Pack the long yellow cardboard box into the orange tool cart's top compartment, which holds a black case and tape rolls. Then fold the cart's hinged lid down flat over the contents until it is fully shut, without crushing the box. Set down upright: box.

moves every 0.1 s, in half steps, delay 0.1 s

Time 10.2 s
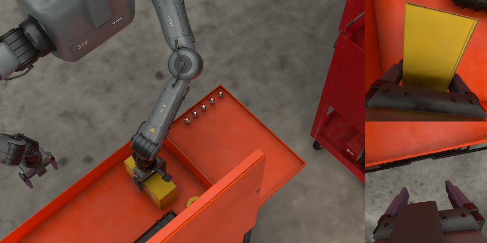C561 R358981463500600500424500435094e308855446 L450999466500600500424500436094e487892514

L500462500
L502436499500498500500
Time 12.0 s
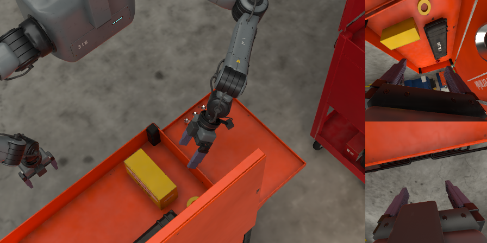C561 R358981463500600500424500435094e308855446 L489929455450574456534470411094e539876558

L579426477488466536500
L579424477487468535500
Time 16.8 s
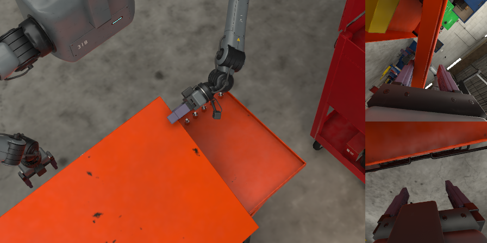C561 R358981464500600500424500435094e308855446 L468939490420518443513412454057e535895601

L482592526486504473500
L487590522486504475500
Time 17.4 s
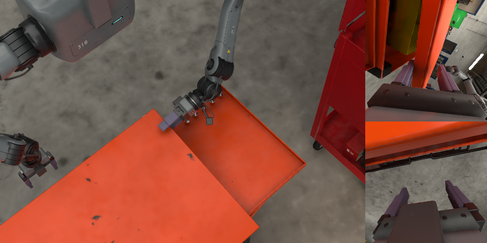C561 R358981463500600500424500435094e308855446 L463970497425532442486407467058e530903599

L501534502495502491500
L504522499496500495500
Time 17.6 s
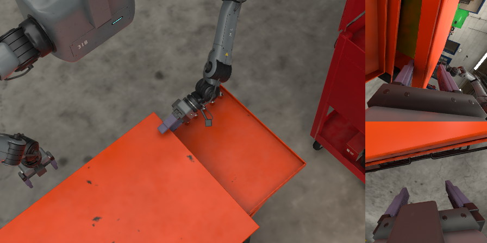C561 R358981463500600500424500435094e308855446 L462975498426533442482406470058e528904598

L504512499498500494500
L507508502498500494500
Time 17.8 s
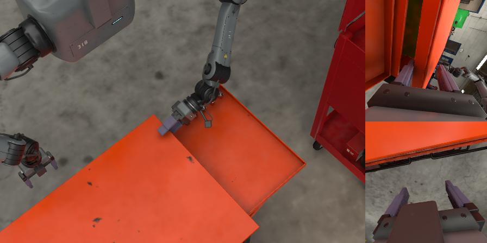C561 R358981463500600500424500435094e308855446 L462978498427535441479407471058e528905598

L512504504497500497500
L515500507497500499500
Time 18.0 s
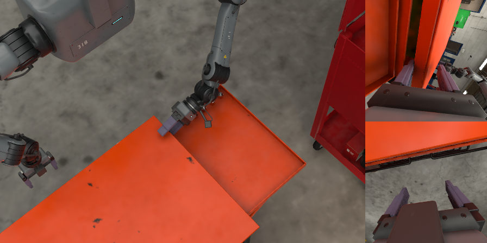C561 R358981463500600500424500435094e308855446 L463980499428535441477407472058e527906598

L521496509499502498500
L523492511499502498500
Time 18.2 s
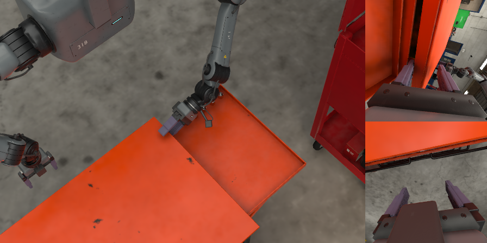C561 R358981463500600500424500435094e308855446 L464981500428536441476407473058e528905599

L520490508
L517488504500500500500
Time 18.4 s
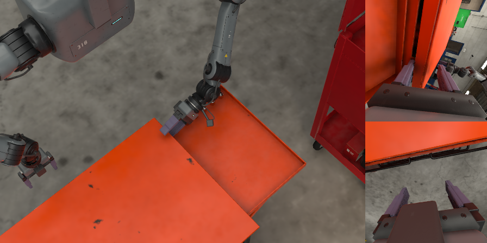C561 R358981464500600500424500435094e308855446 L466981501428536441476407474054e528904600

hold
L498502501
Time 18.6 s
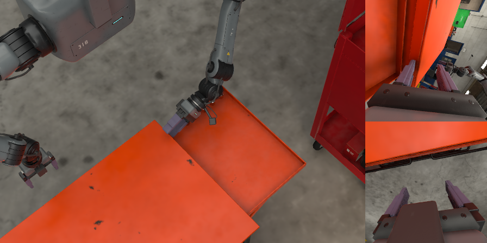C561 R358981463500600500424500435094e308855446 L466980501428536441476407473054e528904600

hold
L506494504500500500540
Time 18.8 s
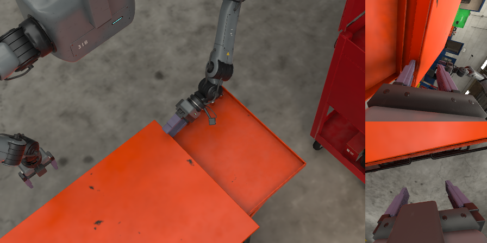C561 R358981463500600500424500435094e308855446 L466980501428536441476407473054e528904600

L516480513
L531466525e521464526
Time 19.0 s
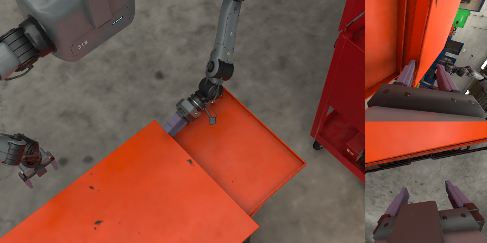C561 R358981463500600500424500435094e308855446 L467979502428536441476407473054e529904600

L542452533
L548446538
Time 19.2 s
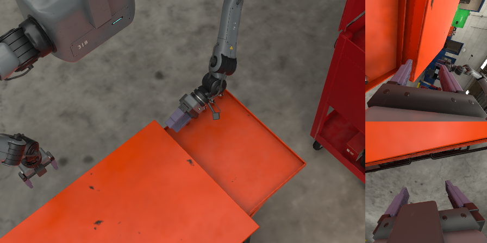C561 R358981463500600500424500435094e308855446 L472973506428536441475407473082e532897606

L546448538
L537456531
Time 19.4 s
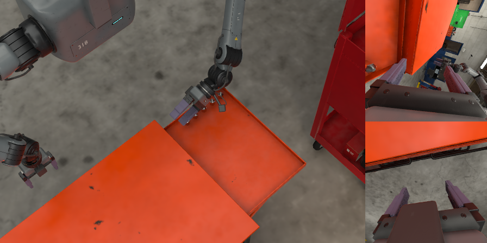C561 R358981463500600500424500435094e308855446 L476969509428536441475407473094e533894608

L525468523
L516480513
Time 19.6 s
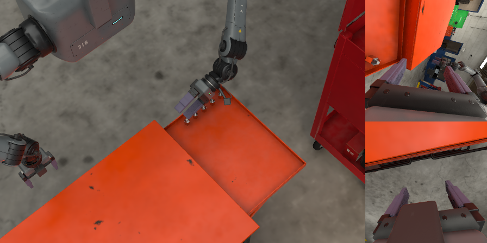C561 R358981463500600500424500435094e308855446 L481964513428536441475407473094e535887614

hold
hold
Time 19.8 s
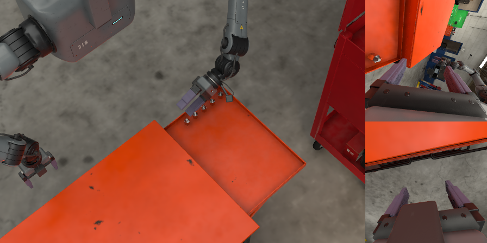C561 R358981463500600500424500435094e308855446 L482963514428536441476407473094e535886615

hold
hold
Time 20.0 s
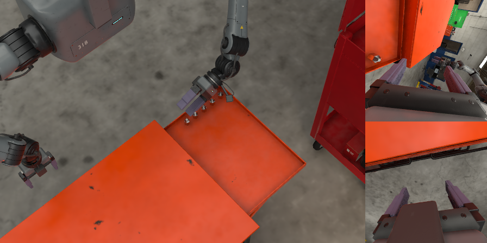C561 R358981463500600500424500435094e308855446 L482963513428536441476407473094e535886615

hold
hold
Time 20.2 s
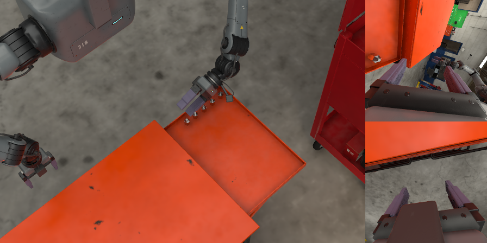C561 R358981463500600500424500435094e308855446 L482963514428536441476407473094e535886615

hold
hold
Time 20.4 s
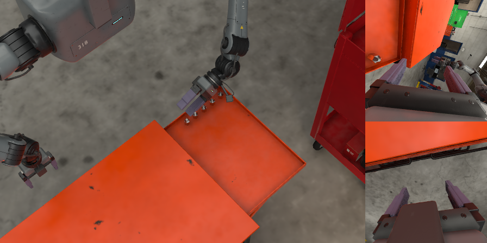C561 R358981463500600500424500435094e308855446 L482963513428536441476407473094e535886615

hold
hold
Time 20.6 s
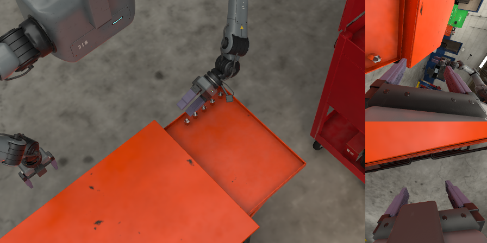C561 R358981463500600500424500435094e308855446 L482963513428536441476407473094e535886615

done
